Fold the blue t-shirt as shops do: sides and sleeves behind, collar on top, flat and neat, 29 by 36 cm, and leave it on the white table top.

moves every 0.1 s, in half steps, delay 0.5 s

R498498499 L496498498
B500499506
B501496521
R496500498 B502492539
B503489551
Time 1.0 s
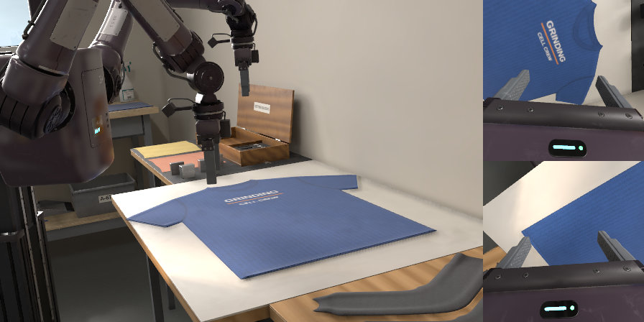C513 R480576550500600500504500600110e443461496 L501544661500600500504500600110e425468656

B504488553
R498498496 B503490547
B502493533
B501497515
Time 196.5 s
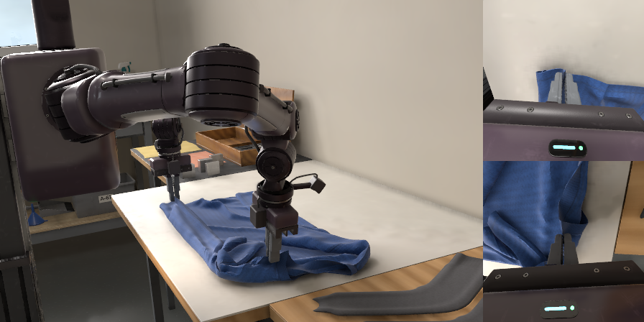C513 R508610510492597521536523409002e492516431 L444615643500600499593500537005e374525655

R495506491514500507500 L499500523
R498510491512500505500 L500500518
R498514491511500504500 L500500516
R496514493511500504500 L500500516
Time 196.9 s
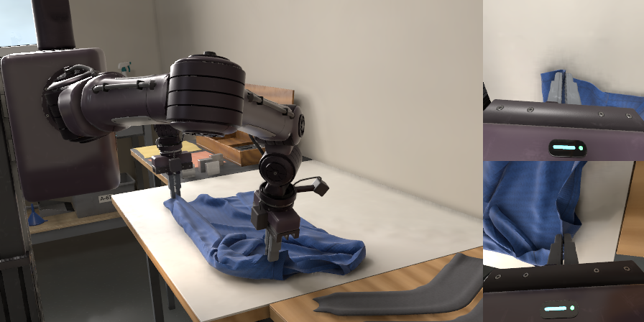C513 R507609509488595530535532412002e487518424 L444615648500600499593500537005e373525655

R498512494511500504500 L501500513
R498508494
L498498501
hold
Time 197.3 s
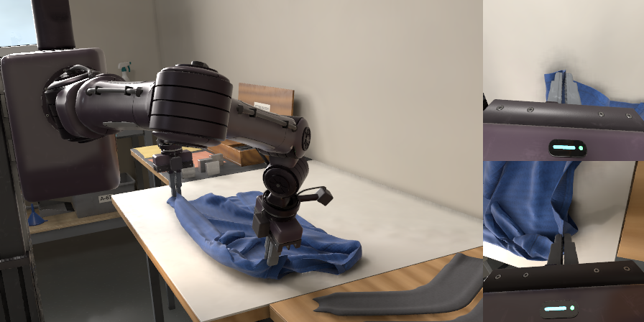C513 R506611507484590540533543416002e482520420 L444615654500600499593500537005e373525655

hold
hold
hold
R498498501
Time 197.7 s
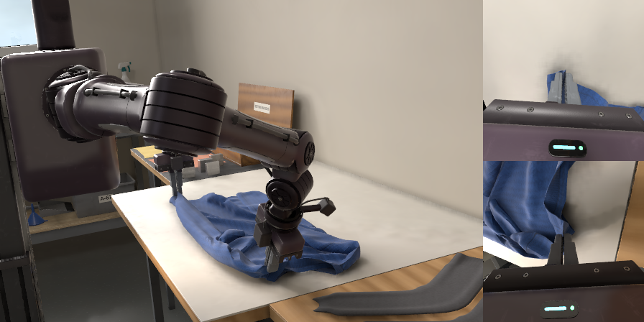C513 R506613506482587545532549419002e480522418 L444616656500600499593500537005e374525655

hold
hold
hold
R492500494501500502500 L496500498
R486500491 L493500498
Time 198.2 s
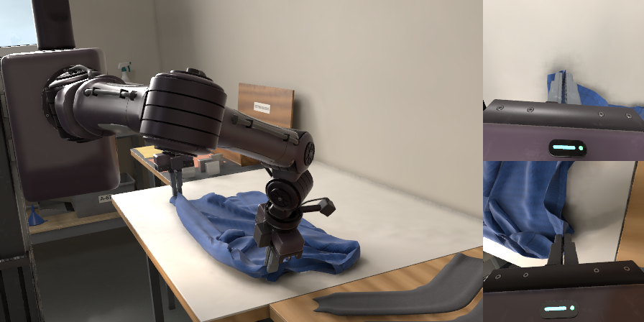C513 R506614506482588545532548419002e480522418 L444616656500600500593500537005e374525655

R481502487504500502500 L490498498501500502500
R480504486506500500500 L490498498
R481506485507502502500 L489498496
R481506487505500503500 L489500496
R481508487505500503500 L492500497
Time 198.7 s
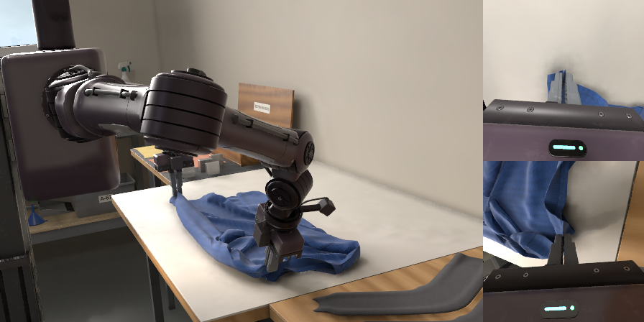C513 R506613506482587545532548419002e480522418 L444616656500600500593500537005e373525655

R484510488505500503500 L492500497
R485512489505500503500 L490500498
R489510491506500500500 L490500498
R493504492
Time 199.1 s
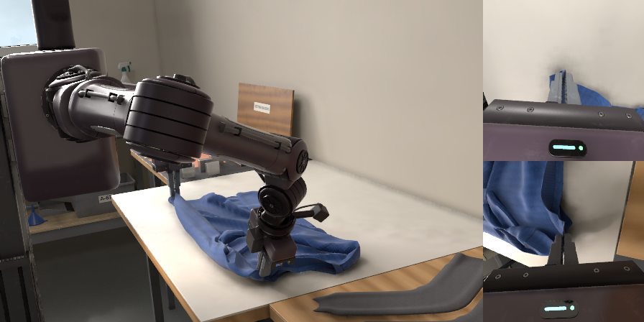C513 R502614503481586548531552420002e475523414 L442616656500600500593500537005e372525654

hold
R499500498
hold
hold
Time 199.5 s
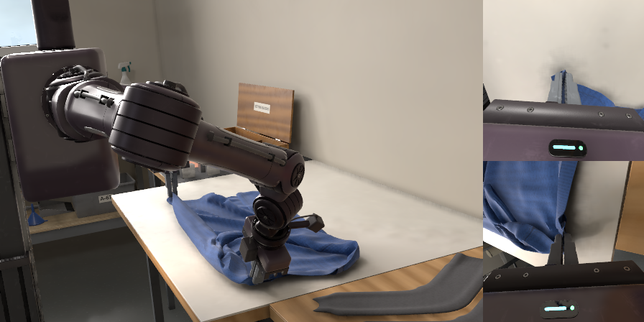C513 R499616501479583551530555422002e472525412 L440616656500600500593500537005e370526654

hold
hold
hold
hold
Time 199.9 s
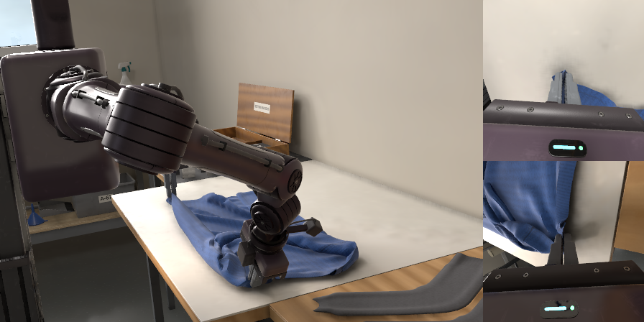C513 R498618501479582553530557423002e470525412 L440616655500600500593500537005e370526653

R499498498500500500525
hold
R499496498
hold
R497496500
R499494498
R504484486
R507472478
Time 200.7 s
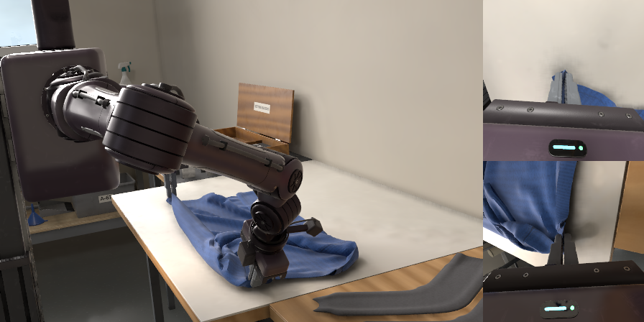C513 R498617501479583553530556423007e470525412 L440616655500600500593500537005e370526653

R507460481496498498500
R503456492492498497500
R502452511488500495500
R501450526482500495500
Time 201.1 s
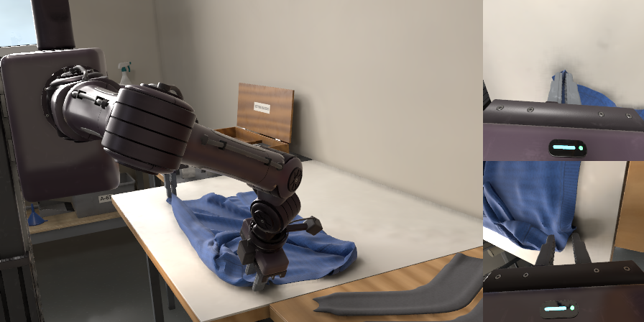C513 R498617500479583553530556423027e470525411 L440616655500600500593500537005e370526653

R502456538479500492500
R503466546479500492500
R501478552481500493500
R502486560481500493500
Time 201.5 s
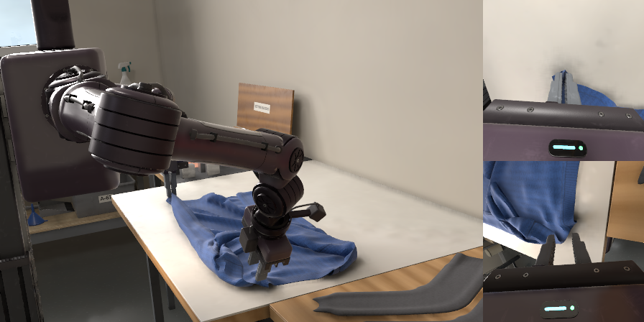C513 R499609497480584550531554422027e466524409 L440616655500600500593500537005e370526653

R501492568481500493500
R501494574482500492500e580464603
R499494578482500492500
R498496579483500493500
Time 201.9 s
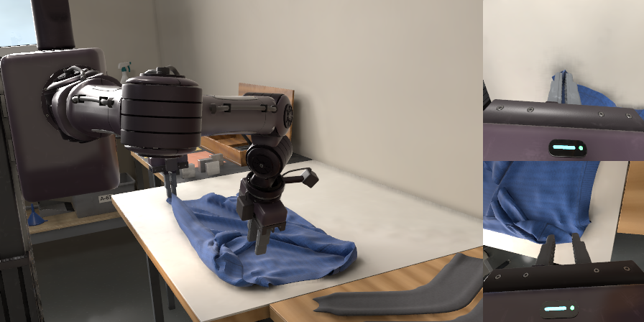C513 R500600505485592537534540415027e476521415 L440616655500600500593500537005e370526653

R495498576483500493500
R493498570485498492500
R492502563489498494500e520480605
R491508559490500495500e509470598
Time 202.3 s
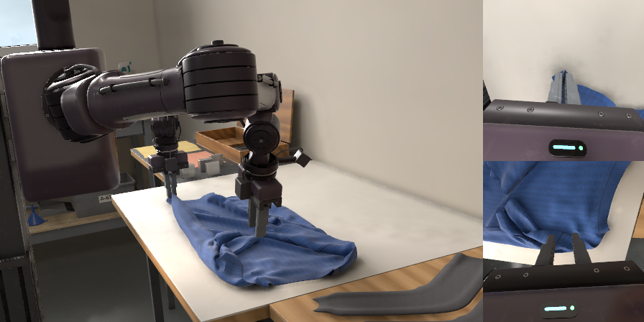C513 R501598520490597523535525410027e493514433 L440616656500600500593500537005e370526653

R491512553492500497500e503478591
R490514549492500497500
R490516540493500495500 L499498498
R491516535495500497500
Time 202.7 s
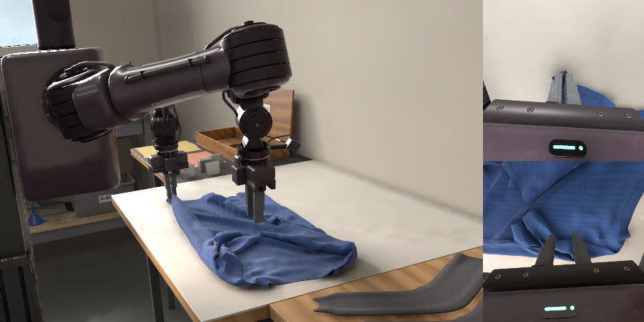C513 R501597535495599511536512408027e505509459 L440616656500600500593500537005e370526653

R494510521
hold
hold
hold
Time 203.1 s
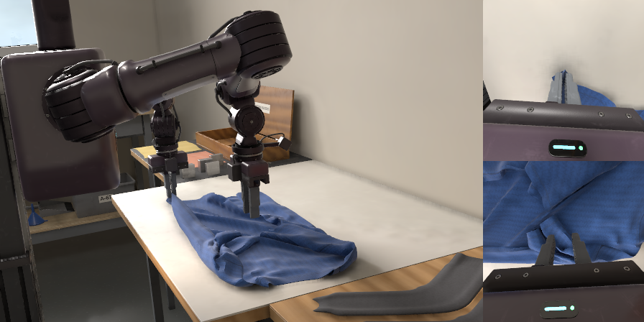C513 R499600550498600502537503407027e506505479 L440616656500600500593500537005e369526653

hold
R499498498
hold
R496500498500498500500
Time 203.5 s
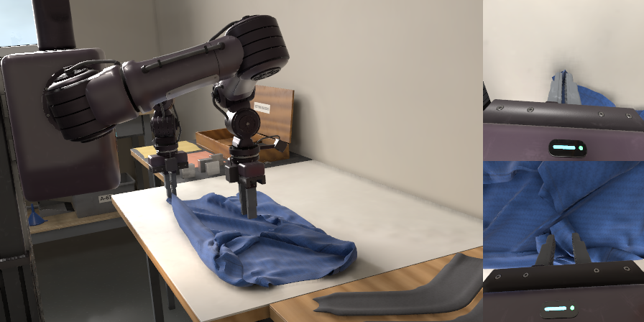C513 R498602555500600499537500407027e505506487 L440616656500600500593500537005e369526653

R493504498500492500500
R490508501500488500500
R489512502502486499500
R489514502502484499500
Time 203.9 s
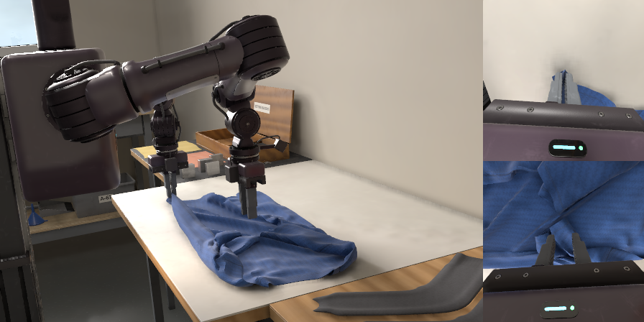C513 R498602555500600500537500407027e505506487 L440616656500600500593500537005e369526653

R489514502500482500500
R489516502500482500500
R490520501500482500500
R490522501500482500500
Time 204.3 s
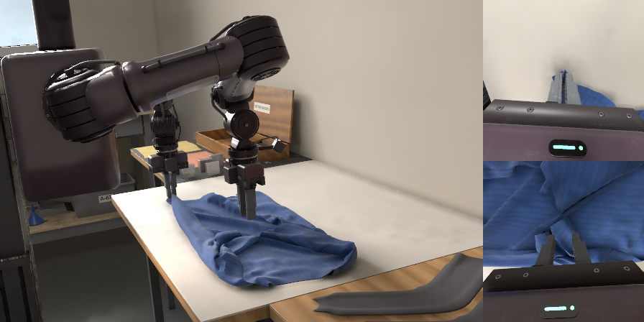C513 R497603555500600500541500409027e505506488 L440616656500600500593500537005e369526653

R493522501502482499500
R494522500502486499500
R494522500500492500500
R496522498500496500500
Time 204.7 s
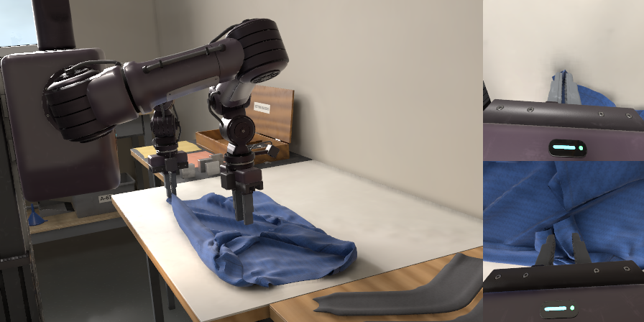C513 R494607556500600500553500415027e505508490 L440616656500600500593500537005e369526653

R496522498
R496522498
R499518498
R500510497
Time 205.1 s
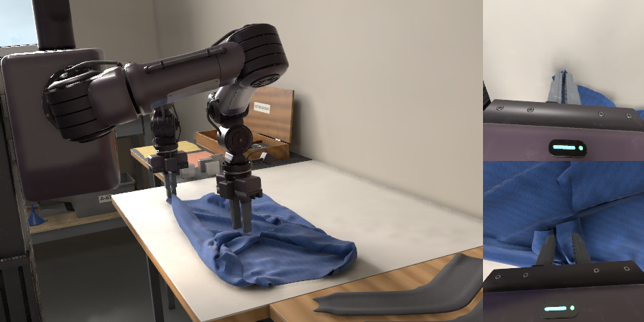C513 R493612557500600500564500423027e505510492 L440616656500600500593500537005e369526653

R499504498
hold
hold
R500500497500500500497
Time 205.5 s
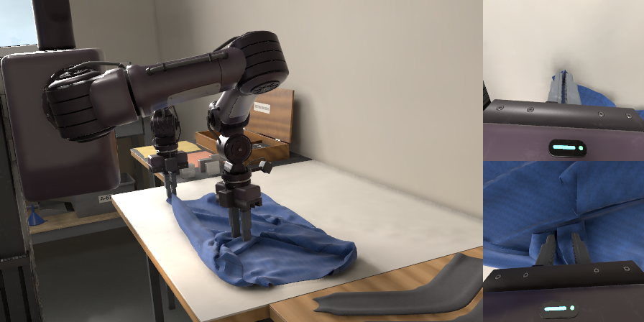C513 R492617557500600500565500424027e505513494 L440616656500600500593500537005e369526653

hold
hold
R497498497500500500496
R499498498500500500508
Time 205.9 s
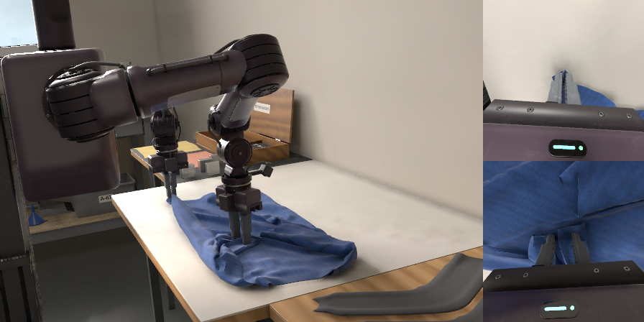C513 R492619557500600500565500424027e506514494 L440616656500600500593500537005e369526653

R499500498502500499497
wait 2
R499498498501500502508
R499498498501500502497
R499500498500500500500
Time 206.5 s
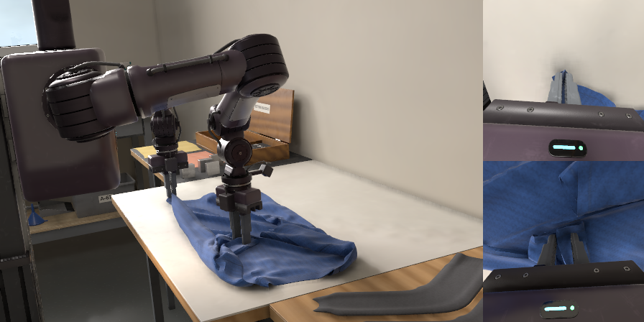C513 R492619557500600500565500424023e506514494 L440616656500600500593500537005e369526653

hold
R499500496500500500496
R499498496500500500508
R499498498500500500497
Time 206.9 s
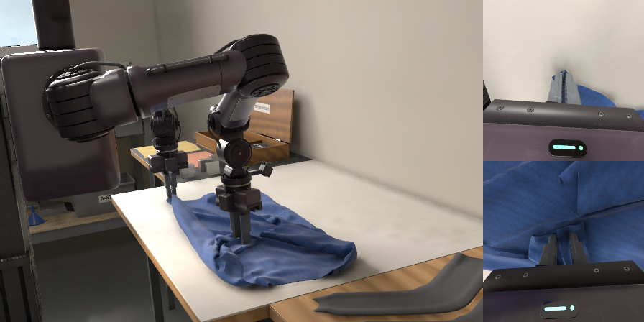C513 R492619557500600500565500424020e506514494 L440616656500600500593500537005e369526653

R499500498
R499500498500500500497
hold
R499500498500500500497
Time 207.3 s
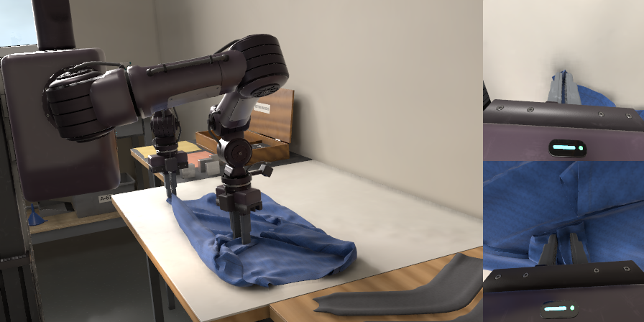C513 R492619557500600500565500424016e506514494 L440616656500600500593500537005e369526653

R500500497500500500497
R499498496500500500497
R499498496500500500497
R499500498502500499497
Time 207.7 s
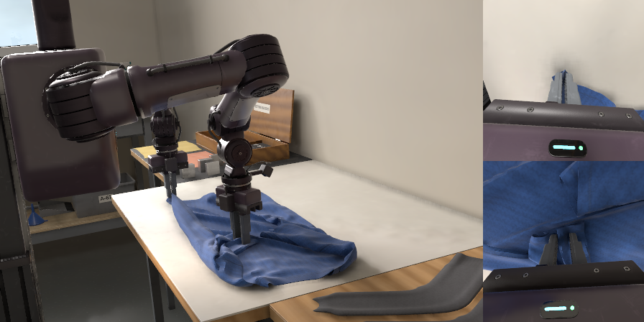C513 R492619557500600500565500424015e506514494 L440616656500600500593500537005e369526653

hold
hold
R499498498500500500497
R499498498500500500497
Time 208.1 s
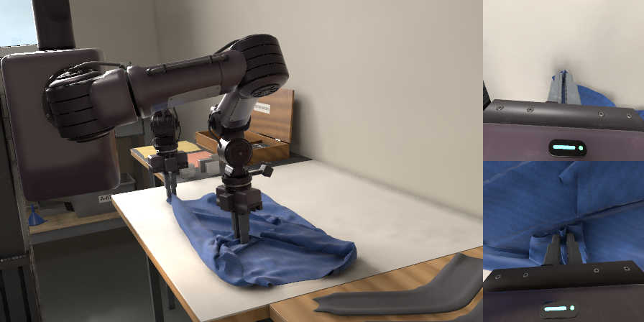C513 R492619557500600500565500424010e506514494 L440616656500600500593500537005e369526653

hold
R500500497500500500497
hold
R497500497500500500497
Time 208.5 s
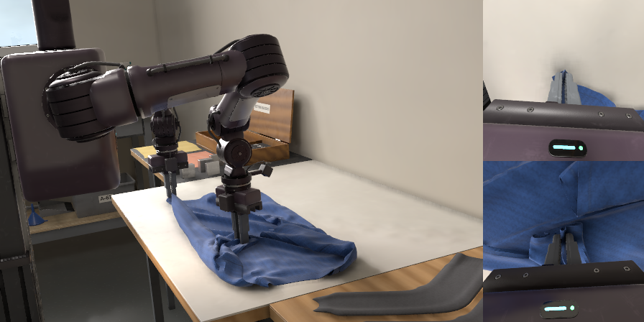C513 R492619557501600500565500424008e506514494 L440616656500600500593500537005e369526653

hold
hold
R499500498501500502508
hold
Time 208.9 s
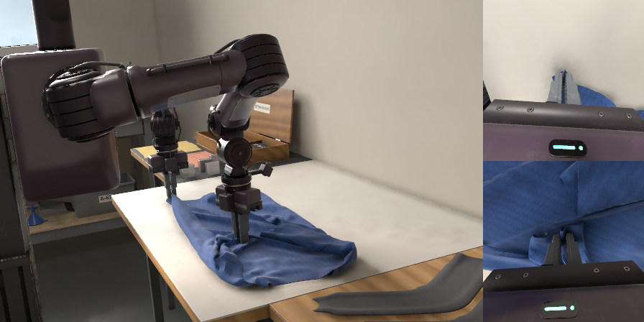C513 R492619557501600500565500424003e506514494 L440616656500600500593500537005e369526653

hold
R500498497
hold
R500500494
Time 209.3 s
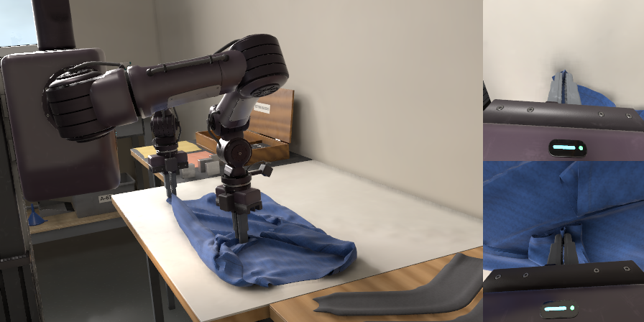C513 R492619557501600500565500424002e506514494 L440616656500600500593500537005e369526653

R500500494
hold
R500500497
R502500496
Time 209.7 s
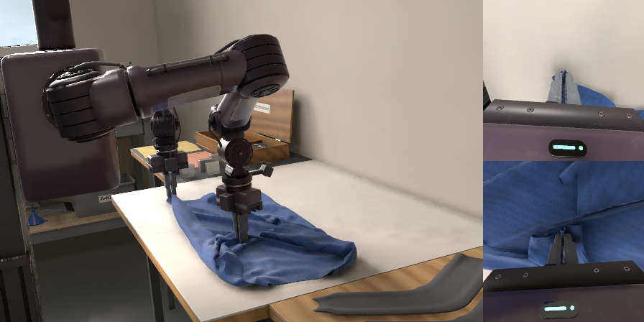C513 R492619557500600500565500424002e506514493 L440616656500600500593500537005e369526653

hold
hold
R500498494
hold
hold
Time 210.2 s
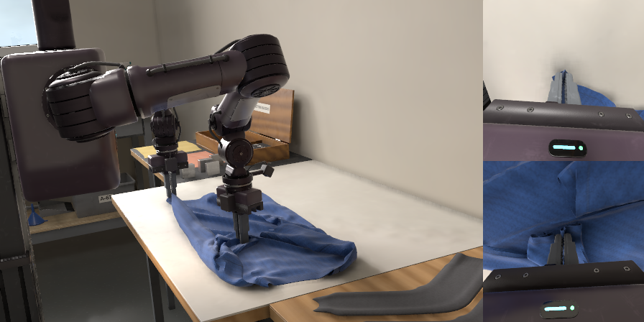C513 R493619557500600500565500424002e506514493 L440616656500600500593500537005e369526653

R500500497
R502500496
hold
hold
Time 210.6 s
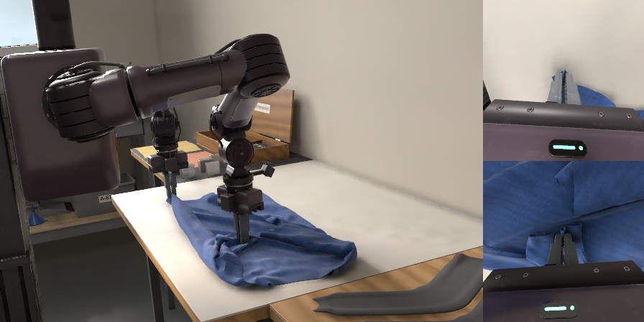C513 R493619556500600500565500424002e506514492 L440616656500600500593500537005e369526653

R500500494
hold
R502498496
hold
hold
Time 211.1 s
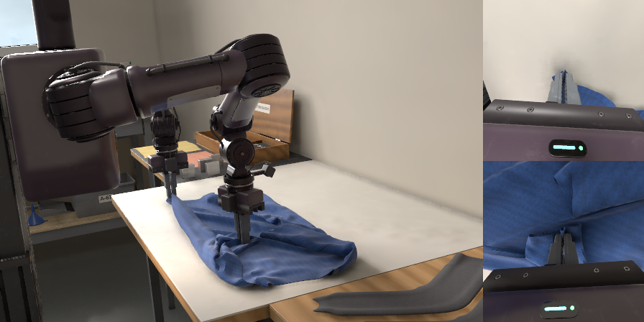C513 R493619556500600500565500424002e506514492 L440616656500600500593500537005e369526653

R499500496
R500500494
hold
hold
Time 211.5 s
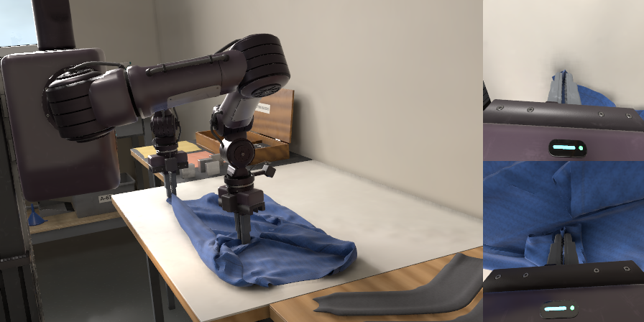C513 R494619556500600500565500424002e506514492 L440616656500600500593500537005e369526653

hold
hold
hold
hold
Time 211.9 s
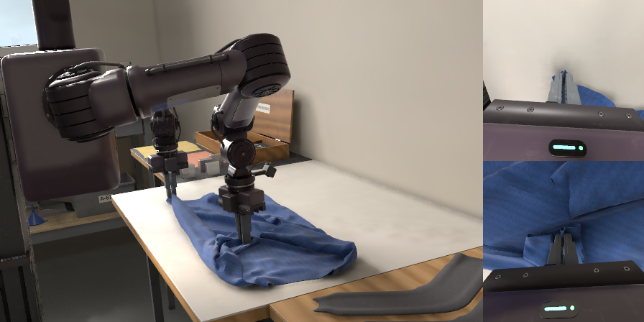C513 R494619555500600500565500424002e506514491 L440616656500600500593500537005e369526653

hold
R500500497
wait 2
R499490493500494500490 L497496497
R502482490499488498500e497480500 L496494495
R501476489499484498500e497476497 L496492495
R499474490500484500500e498478494 L493492495
R501474489500482500500 L493492495
R501472486500480500500 L493492495
R501470486500480500500 L493490495
R498468486500478500500 L493488495
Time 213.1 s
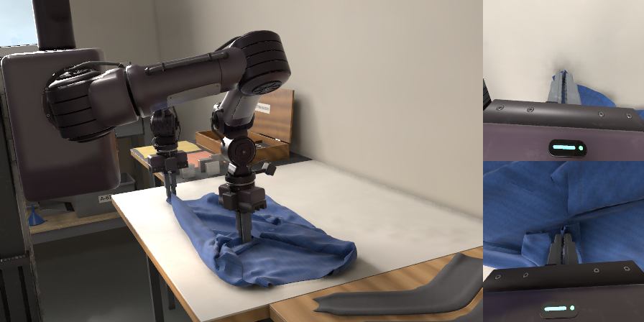C513 R495617554500600500568500427002e506511490 L439616656500600500593500537005e369527653

R498466486500476500500 L492488494
R497464484500476500500 L490488495
R495464483500476500500 L490488495
R493462480500476500500 L489486494e490498498
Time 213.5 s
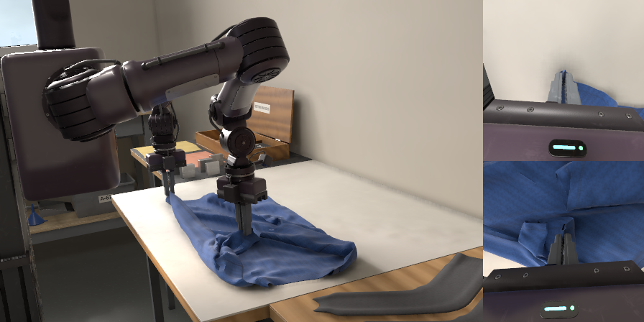C513 R495612552500600500577500436002e505506488 L438615655500600500593500537005e368527653

R489462475498474501500 L486484493e489496496
R485460474500474500500 L485484492e490492498
R482460473500474500500 L486482493e490488498
R481460472500474500500 L486482493e490486498
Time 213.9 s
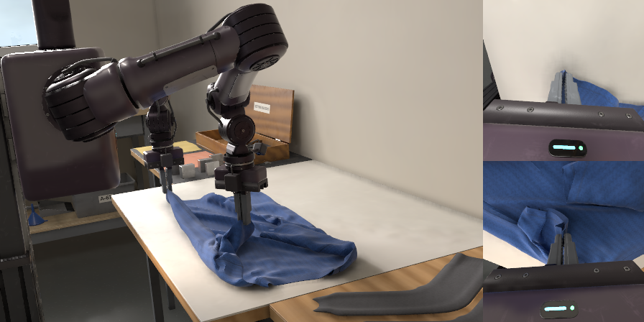C513 R495604549500600500588500452002e504501484 L437612654500600500593500537005e366527652

R476460473500474500500 L486482493
R475462474500474500500e492488485 L485482492e489480494
R475462477498474501500e486476481 L486480493e489476494
R476464479498476501500 L485482495e489480494
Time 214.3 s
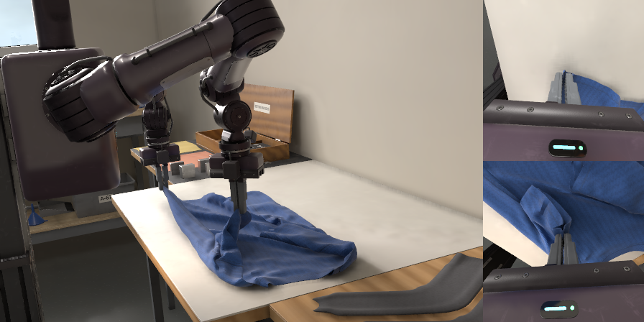C513 R492596545500600500595500470002e503495478 L434609653500600500593500537005e363527650

R475464484500476500500 L486482493e490486495
R477466486500476500500 L488480495e490488495
R475470484500476500500 L488482495e490488495
R477470486500478500500 L489484494e490486495
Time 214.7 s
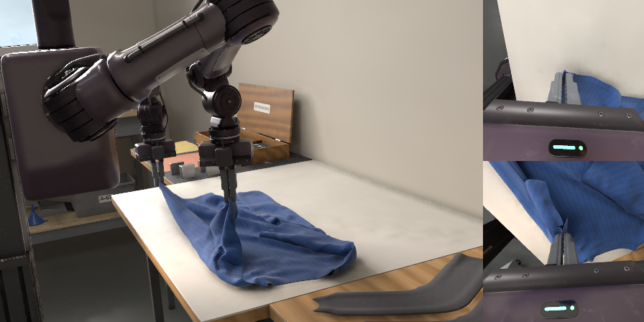C513 R488588540501600500599499487002e501490472 L432606653500600500593500537005e360524649

R477470486500480500500 L489484494e490486495
R477472489500480500500 L489486494e490486495
R479476489498480501500 L490486495e493486495
R479478489498482501500 L490486495e495492497
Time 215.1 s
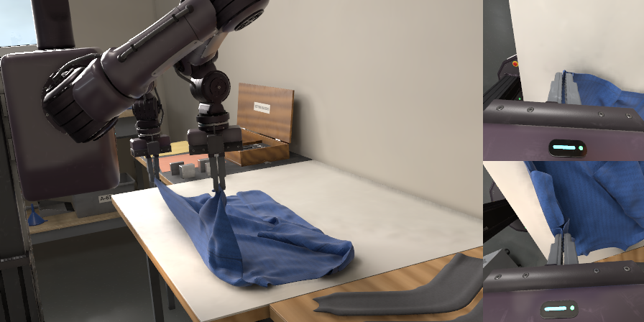C513 R482579536500600500600500508002e497484468 L428602652500600500593500537005e357520647

R481478490500484500500 L490486495e493490495
R484482490500486500500 L493488495
R489490491 L493492495
hold
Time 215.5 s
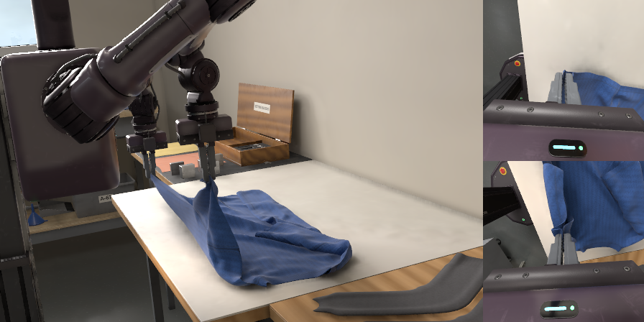C513 R478573534501600500598499522002e494481464 L426599651500600500593500537005e355517646

hold
hold
hold
hold
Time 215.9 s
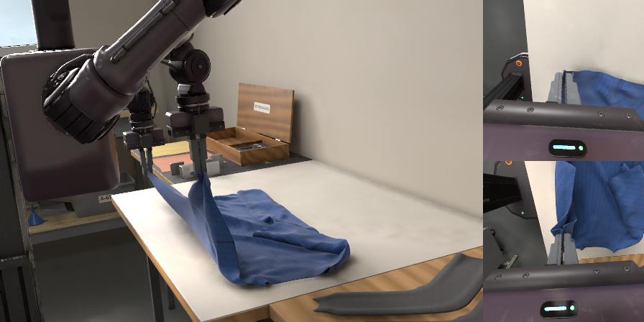C513 R474569532501600500594500535002e492479462 L425596650500600500593500537005e353514645

R499500498 L499500498
R503510500501502502500 L502508499
R505520503501504502500 L504516499498500501500
R508524503501506502500 L506520500
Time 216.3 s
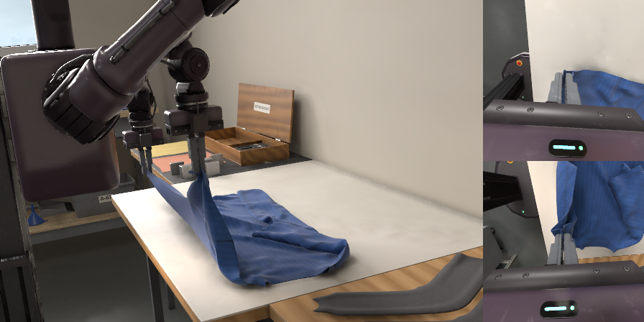C513 R473568532500600500593500536002e491479462 L424596650500600500593500537005e353514644

R510526502501506502500 L507522502500500503500
R511528504503506500500 L507524502500500503500
R511530504503508500500 L507524502500500503500
R512530505501508502500 L508522501498500504500
R514530507501508502500 L508522501
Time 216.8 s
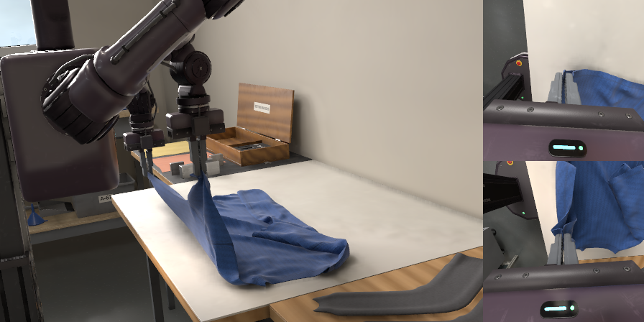C513 R474570532499600500594500535002e493480463 L425598650499600499593501537005e354515645

R515532508501508502500 L510524502500500503500
R518532508501508502500e510514515 L510524502500500503500
R518532508501510502500e510514515 L510524502498500504500
R519532510501510502500e512518514 L510522502498500504500
